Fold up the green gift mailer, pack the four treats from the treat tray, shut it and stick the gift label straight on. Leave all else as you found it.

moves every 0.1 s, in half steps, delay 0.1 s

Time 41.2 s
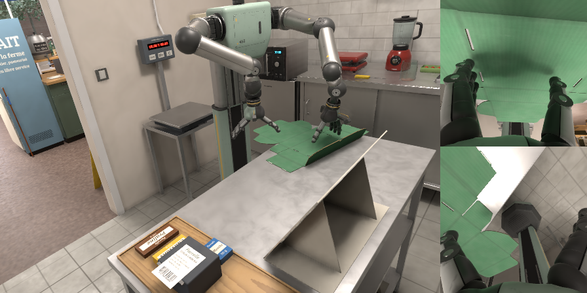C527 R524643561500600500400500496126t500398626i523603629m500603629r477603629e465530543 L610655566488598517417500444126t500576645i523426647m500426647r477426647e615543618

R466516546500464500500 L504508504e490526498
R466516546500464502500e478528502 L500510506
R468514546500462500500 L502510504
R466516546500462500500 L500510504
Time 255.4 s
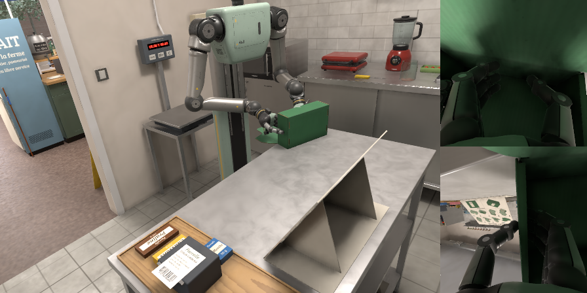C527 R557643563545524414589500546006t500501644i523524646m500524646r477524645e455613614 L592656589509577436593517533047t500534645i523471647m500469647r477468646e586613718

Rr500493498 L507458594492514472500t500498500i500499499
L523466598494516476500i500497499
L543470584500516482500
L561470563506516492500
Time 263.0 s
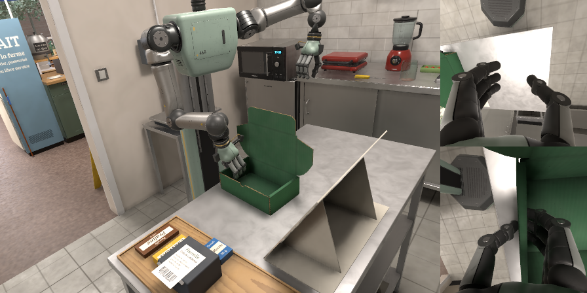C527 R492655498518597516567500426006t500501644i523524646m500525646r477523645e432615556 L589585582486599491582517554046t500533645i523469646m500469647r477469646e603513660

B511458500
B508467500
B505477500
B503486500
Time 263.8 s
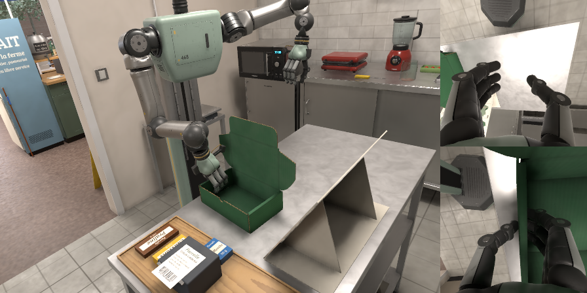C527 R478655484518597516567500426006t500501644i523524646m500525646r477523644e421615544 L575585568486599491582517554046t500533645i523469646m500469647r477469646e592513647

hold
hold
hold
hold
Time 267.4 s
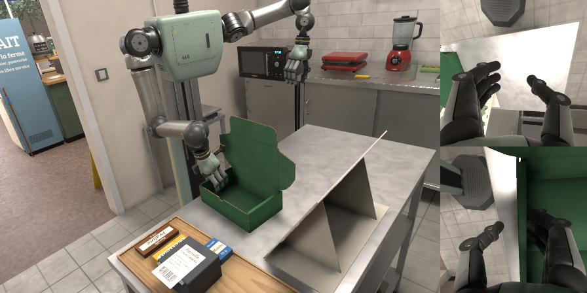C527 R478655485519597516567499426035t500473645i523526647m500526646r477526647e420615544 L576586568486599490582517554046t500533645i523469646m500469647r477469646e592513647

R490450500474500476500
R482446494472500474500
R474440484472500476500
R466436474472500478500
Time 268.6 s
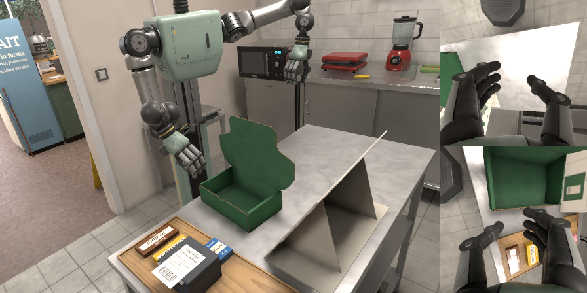C527 R464625463544589486562459433034t500473645i523525647m500525646r477525647e421615543 L576586568486599490582517554046t500533645i523469646m500469647r477469646e592513647

hold
hold
R498500498
R498502498
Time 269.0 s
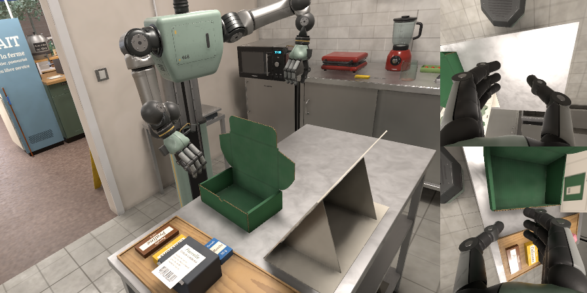C527 R464625463544589486562459433034t500473645i523525647m500525646r477525647e421615543 L576586568486599490582517554046t500533645i523469646m500469647r477469646e592513647

hold
hold
R492494484504516502500t500499500i500501500m500501500r500501500
R486490466510530504500t500495500i500504500m500504500r500505500
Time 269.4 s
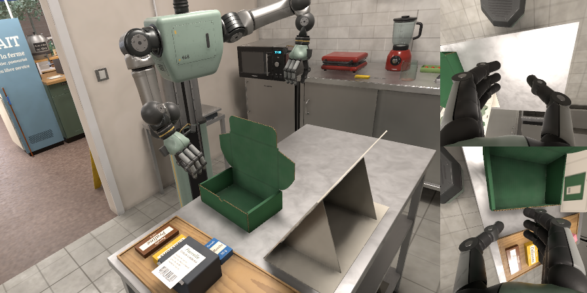C527 R464625462543589485559460429034t500473645i523525647m500525646r477525646e421615542 L576586568486599490582517554046t500533645i523469646m500469647r477469646e592513647

R484488458512534506500t500492500i500508500m500508500r500508500
R484490458510534506500t500489500i500511500m500510500r500511500
R486488460510536506500t500488500i500512500m500512500r500512500
R486486460510536504500t500488500i500512500m500512500r500512500
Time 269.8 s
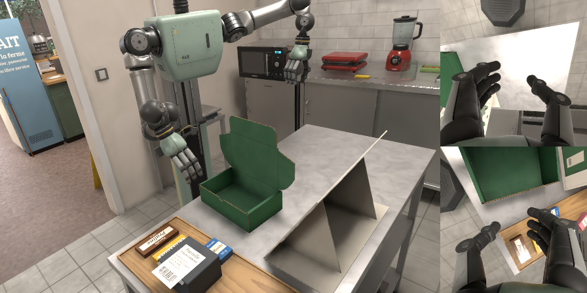C527 R461623452535592483539469413054t500464645i523535647m500535647r477535647e416612532 L576586568486599491582517554046t500533645i523469646m500469647r477469646e592513647

R484486460510536504500t500491500i500508500r500508500
R484488460510536506500e500484460
R484490460510536506500e508484466
R486488460510534506500e512484466
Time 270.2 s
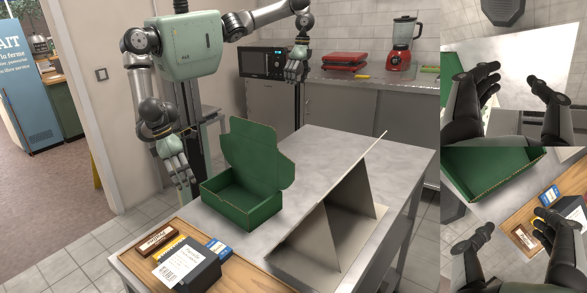C527 R458621445527594482518476405070t500456645i523543647m500543647r477543647e414609524 L576586568486599490582517554046t500533645i523469646m500469647r477469646e592513647

R486486460510534506500e512482466
R486488460510536504500e514480466
R486488460510536504500e516480468
R484488460510534506500e518478468
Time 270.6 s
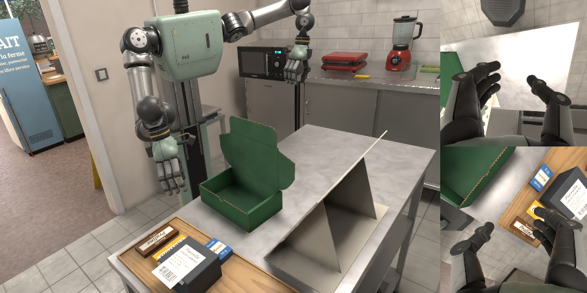C527 R455618434518597484490486402070t500455645i523543647m500543646r477543647e418604515 L576586568486599490582517554046t500533645i523469646m500469647r477469646e592513647

R484488460510534506500e518476466
R486488460510536506500e518474466
R486488460510536506500e518472464
R486488460508534506500e516470462
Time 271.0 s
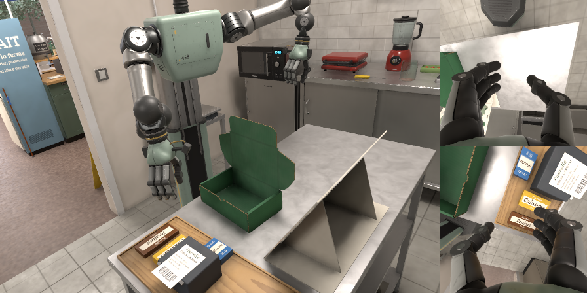C527 R452616425510599488464493407070t500455645i523543647m500543646r477543647e421599508 L576586568486599490582517554046t500533645i523469646m500469647r477469646e592513648

R486488460508534506500e514466462
R484488460510536504500e510460458
R484486458510536504500e508456454
R484488458510536506500
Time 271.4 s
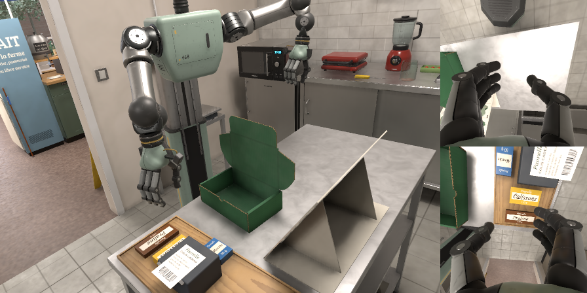C527 R449614416504600494441498419070t500455645i523543647m500543646r477543647e423591499 L576586568486599490582517554046t500533645i523469646m500469647r477469646e592513648

R486488458510534506500
R486488462508532506500
R490492478504520504500
hold
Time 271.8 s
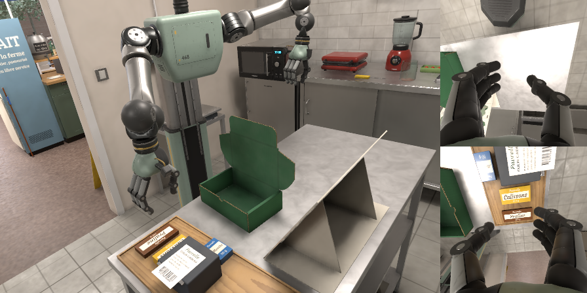C527 R446612409500600500425500434071t500455645i523543647m500543646r477543647e424581491 L576586568486599491582517554046t500533645i523469646m500469647r477469646e592513648

hold
hold
hold
R500498502
R500496502
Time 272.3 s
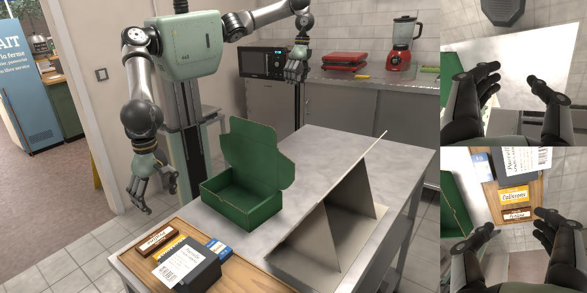C527 R446612409500600500425500434071t500455645i523543647m500543646r477543647e424581491 L576585568486599490582517554046t500533645i523469646m500469647r477469646e592513648

R500496504
R500496504
hold
hold
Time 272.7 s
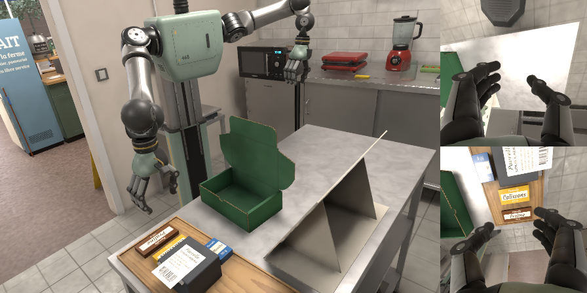C527 R447611409500600500425500434071t500455645i523543647m500543646r477543647e424582491 L576586568486599491582517554046t500533645i523469646m500469647r477469646e592513648

hold
B500498501
B501492506
B502483513
B504474520
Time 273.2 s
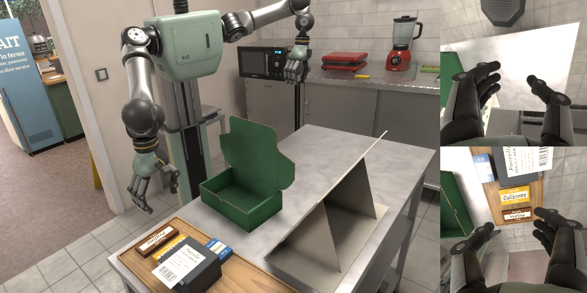C527 R448611409500600500426499433071t500455645i523543647m500543646r477543647e424582490 L575586569486599490582517555046t500533645i523469646m500469647r477469646e591513648

B505464526
B506456532
B507450538
B509444543
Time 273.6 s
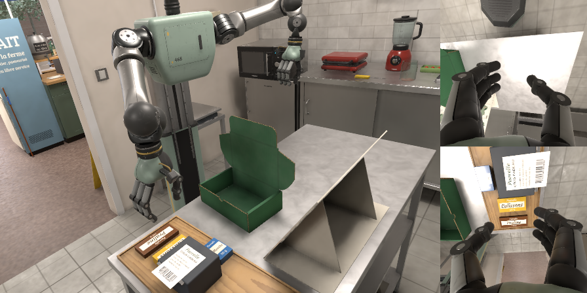C527 R452611397500600500432500427071t500455645i523543647m500543646r477543647e421581474 L565585568487599489577517562046t500533645i523469646m500469647r477469646e571513648

B510438547
B511434550
B511433551
B511431552
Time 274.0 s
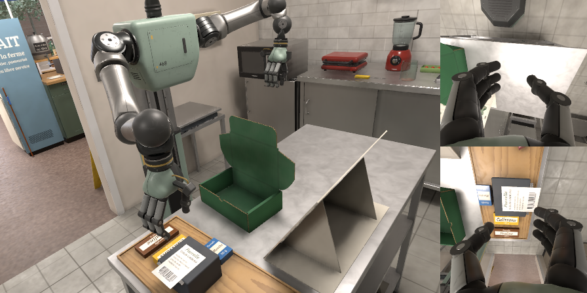C527 R462611381500600500443500418071t500455645i523543647m500543646r477543647e421581452 L550586566489599487567517572046t500533645i523469646m500469647r477469646e543513646

B511432551
B511434550
B510436548
B509441545
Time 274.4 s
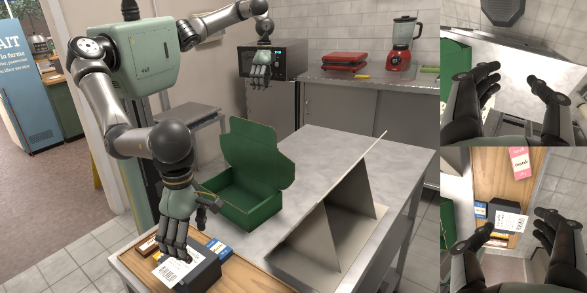C527 R476611364500600500457500410071t500455645i523543647m500543646r477543647e424581428 L533585561491599486555517582046t500533645i523469646m500469647r477469646e515513639

B508447540
B508453536
B506460530
B504469524
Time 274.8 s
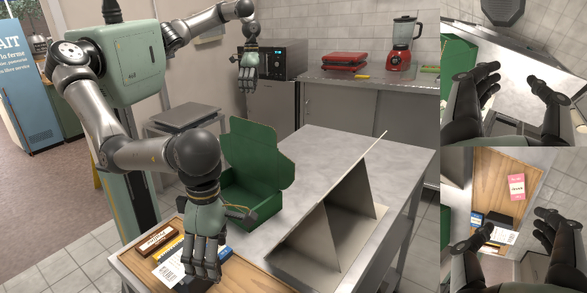C527 R487612353500600500467500405071t500455645i523543647m500543646r477543647e428581412 L522585555493599485545517588046t500533645i523469646m500469647r477469646e496513632

B503478517
B502488509
hold
hold
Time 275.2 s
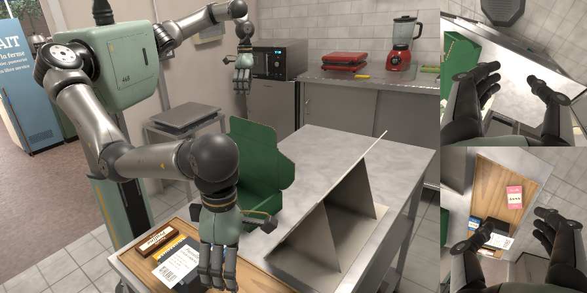C527 R492612349500600500472500404071t500455645i523543647m500543646r477543647e430582407 L518585552493599485541517590046t500533645i523469646m500469647r477469646e490513629

hold
hold
hold
hold
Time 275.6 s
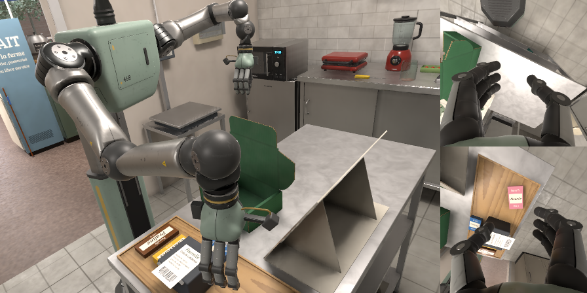C527 R493611350500600500472500404071t500455645i523543647m500543646r477543647e430582408 L518586553493599484541517589046t500533645i523469646m500469647r477469646e490513629

hold
hold
hold
R498500502 L498502502
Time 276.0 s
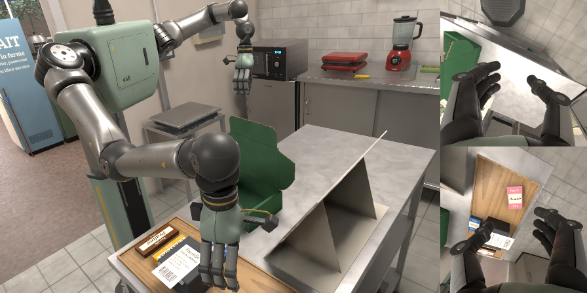C527 R492611350500600500471500404071t500455645i523543647m500543646r477543647e430582408 L518586553493599485541517589046t500533645i523469646m500469647r477469646e490513629

R498512500e504510500 L498512500e504510496
R496528500e504526500 L496526500e504526496
R496542500e504538500 L496540500e504540496
R498550500e504542502 L498550500e504544496
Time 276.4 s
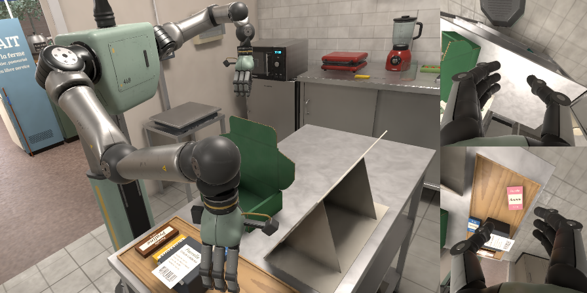C527 R492615350500600500471500404071t500455645i523543647m500543646r477543647e430585408 L518589553493599484541517589046t500533645i523469646m500469647r477469646e490516629

R498548502e504540502 L498548500e504544496
R498542502e504538500 L498542500e504540496
R496538500e504538500 L496538500e502538496
R496540500e504538500 L496538500e502540496
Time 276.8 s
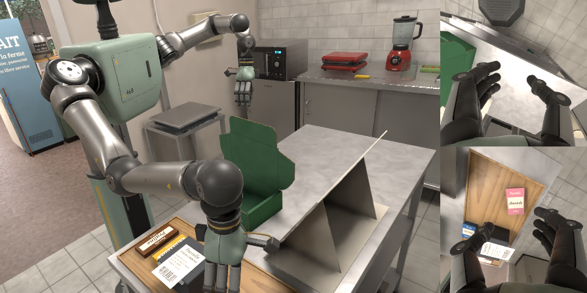C527 R492626350500600500472500404071t500455645i523543647m500543646r477543647e430596408 L518600553493599484541517590046t500533645i523469646m500469647r477469646e490528629

R496538500e504536500 L496538500e504540496
R498528500e504532496 L498528500e502534496
Re504520496 L498512500e502520496
hold
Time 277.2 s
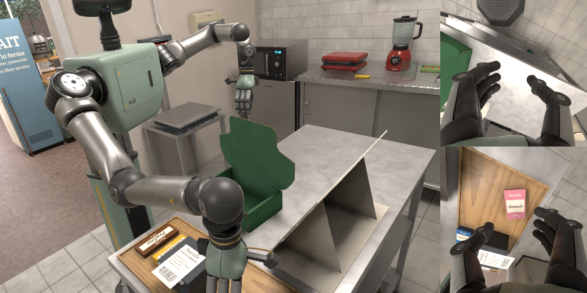C527 R492633350500600500472500404071t500455645i523543647m500543646r477543647e430603408 L518607553493599484541517589046t500533645i523469646m500469647r477469646e490534629

L498498500
hold
hold
hold
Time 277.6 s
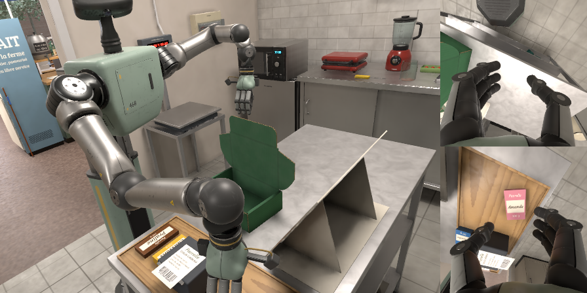C527 R492633350500600500471500404071t500455645i523543647m500543646r477543647e430604407 L518608553493599484541517589046t500533645i523469646m500469647r477469646e490535629

R498498500
R498492496496496500500
R498486490492492502500
R500478486488488504500
R500470482484482506500
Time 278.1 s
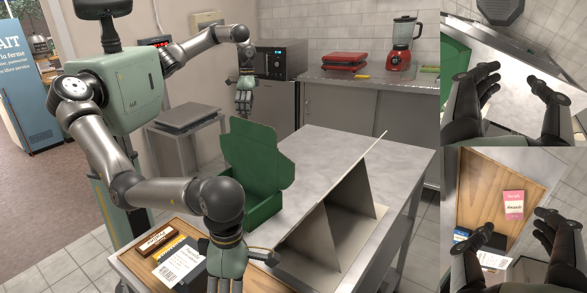C527 R492632349499600497474497403071t500455645i523543647m500543646r477543647e430603407 L518608553493599484541517589046t500533645i523469646m500469647r477469646e490535629

R500462478480478508500
R502456474476474510500
R504450472472470514500
R504444470468466518500
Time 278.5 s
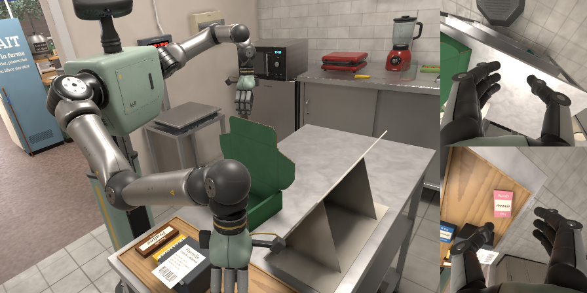C527 R493624344494598482491481402071t500455645i523543647m500543646r477543647e429601404 L518608553493599484541517589046t500533645i523469646m500469647r477469646e490535629

R504440470466464520500
R506436470466460524500
R506434472464458528500
R506434474462456534500
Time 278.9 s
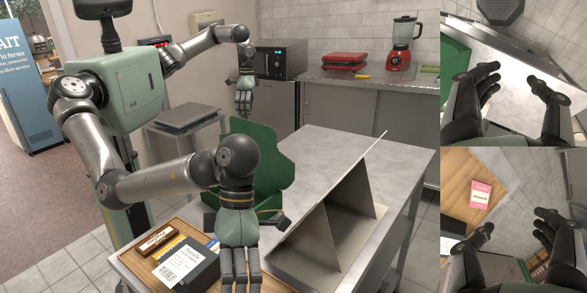C527 R495610336487587452526457414071t500455645i523543647m500543646r477543647e425594396 L518608553493599484541517589046t500533645i523469646m500469647r477469646e490535629

R504438478460454540500
R502442482460454546500
R502450484462454550500
R498458486464454556500
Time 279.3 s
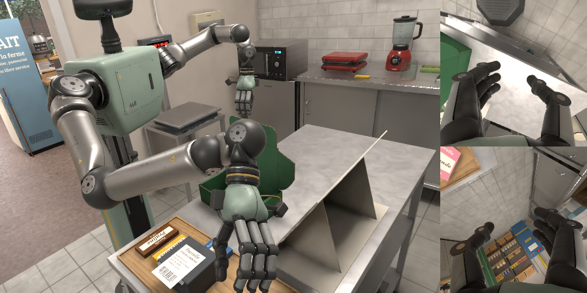C527 R496598332484567427562450440071t500455645i523543647m500543646r477543647e422589391 L518608553493599484541517589046t500533645i523469646m500469647r477469646e490535629

R494472488467458562500
R488482488467460568500
R480496486469460574500
R466512478475458590500
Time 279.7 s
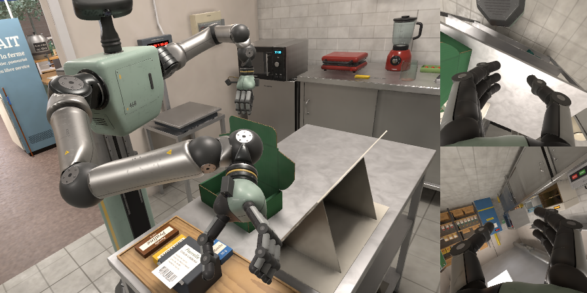C527 R496591329486537408594476476071t500455645i523543647m500543646r477543647e415581384 L518608553493599484541517589046t500533645i523469646m500469647r477469646e490535629

R452528470485454606500
R446536466497454608500
R450536470507460598500
R454532476511464590500e440488487
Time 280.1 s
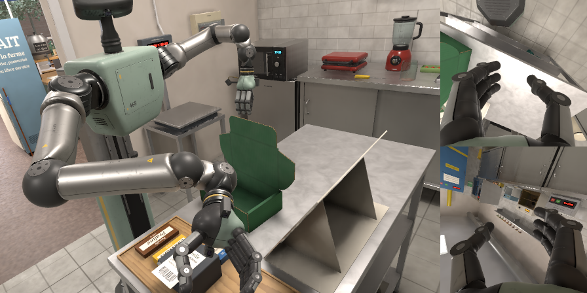C527 R486597322501520402583555512071t500455645i523543647m500543646r477543647e398574377 L518608553493599484541517589046t500533645i523469646m500469647r477469646e490535629

R456530482511462588500e438486489
R454530486511460584500e440484491
R452538490515454578500e434474491
R462546496524458550500e440468493
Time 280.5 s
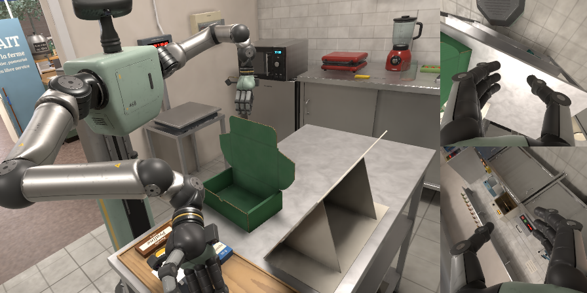C527 R477605318514532406526590534071t500455645i523543647m500543646r477543647e383570374 L518608553493599485541517590046t500533645i523469646m500469647r477469646e490535629

R482548502534474506500e456470496
R502544510546494470500e476478498 L498498502
R512538514550508454500e488478498
R516532516552514452500e492480498
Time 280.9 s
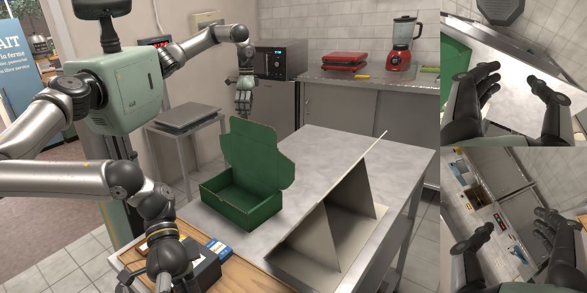C527 R474616320528555421520577560071t500455645i523543647m500543646r477543647e376564373 L518608553493599485541517590046t500533645i523469646m500469647r477469646e490535629

R512524518552518456500e494484498
R508520520550520460500e494486498
R506516522548520464500e492486498
R504512522546520468500e492484498
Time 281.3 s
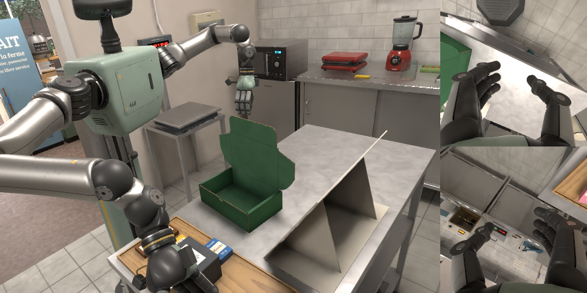C527 R477622323537569437547544577071t500455645i523543647m500543646r477543647e374561373 L518608553493599485541517590046t500533645i523469646m500469647r477469646e490535629

R502510522542518472500e492488500
R502506522538518476500e494492500
R502504520536516480500e496494500
R500502518532514484500e498494500
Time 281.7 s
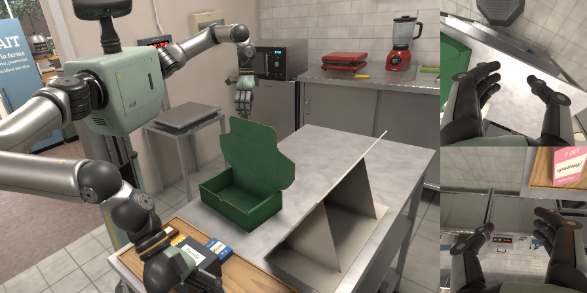C527 R478625329546577456565504576071t500455645i523543647m500543646r477543647e372558373 L518608553493599485541517590046t500533645i523469646m500469647r477469646e490535629

R498500516530514486500e498496500
R498500514524512488500e500496500
R498498514520510492500
R498498512514506494500
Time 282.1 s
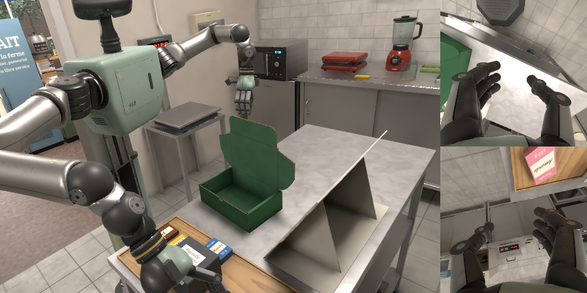C527 R478625332550581468572482567071t500455645i523543647m500543646r477543647e370557373 L518608553493599485541517590046t500533645i523469646m500469647r477469646e490535629

R498498508510504496500
hold
hold
R510504512502486514500
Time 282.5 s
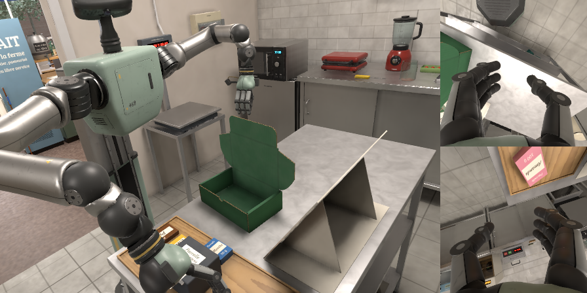C527 R478625333551581472573476564071t500455645i523543647m500543646r477543647e370557373 L518608553493599485541517590046t500533645i523469646m500469647r477469646e490535629

R522512522506474528500
R530514528506468532500
R530514530506468534500
R526512530506470534500
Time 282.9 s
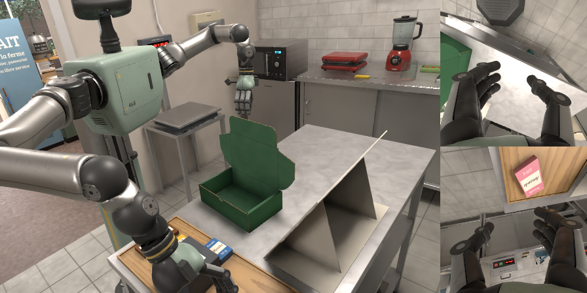C527 R482628337541589482565485574071t500455645i523543647m500543646r477543647e382557373 L518608553493599485541517590046t500533645i523469646m500469647r477469646e490535629

R526512530506468534500e618482517
R526514530506468534500e628478527
R526512530506468534500e636472539
R524514530506470532500e636472553
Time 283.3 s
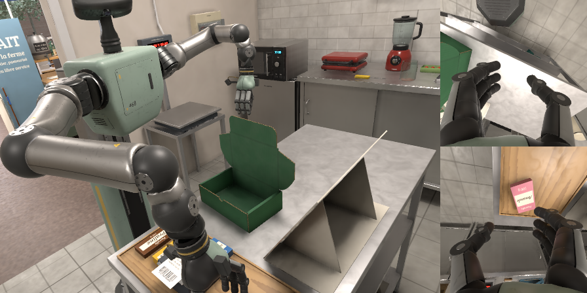C527 R488632344518598496546496589071t500455645i523543647m500543646r477543647e413553378 L518607553493599485541517590046t500533645i523469646m500469647r477469646e490535629

R524512526504472530500e643478575
R516504518502482520500
R506496508498494508500
hold
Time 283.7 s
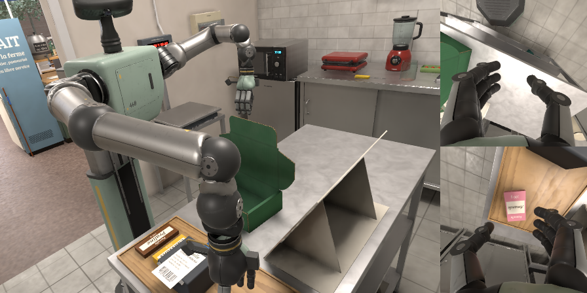C527 R493634349500600500531499595071t500455645i523543647m500543646r477543647e432550388 L519608553493599485541517590046t500533645i523469646m500469647r477469646e490535629

R490500500500500500500
R494500500
hold
hold
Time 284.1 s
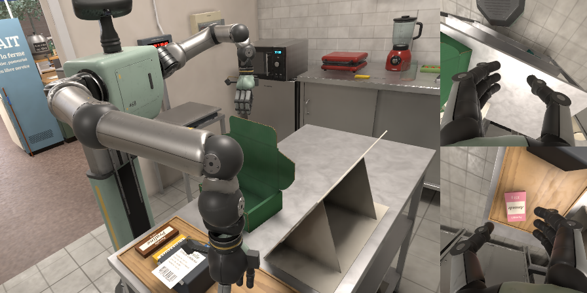C527 R492634348500600500530500595071t500455645i523543647m500543646r477543647e433550389 L518607553493599485541517589046t500533645i523469646m500469647r477469646e490535629

hold
hold
R494498502
R492498502
